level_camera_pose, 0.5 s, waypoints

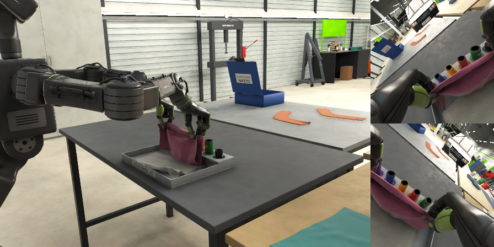R 25 312 1112, 1 100 1, 81 -1 59, 0, tips 19 38 125, 21 54 124, 4 52 123, -10 40 66, -21 39 59. L -94 312 1275, 2 100 1, -81 2 -58, 0, tips 19 -39 125, 21 -54 125, 4 -51 122, -10 -40 66, -21 -39 60. Base. Camera 439, -1 23 97, 100 5 0
R506578528501600501581499559000t500500500i500500500m500500500r500500500l500500500 L476578569502600501419502442000t500500500i500500500m500500500r500500500l500500500 B500500500

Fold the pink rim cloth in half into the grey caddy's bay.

R492590518501600501581499559000t500504499i500495498m500499499 L462590559502600501419502442000t499496499i500505498m500501499r500500499l500500499
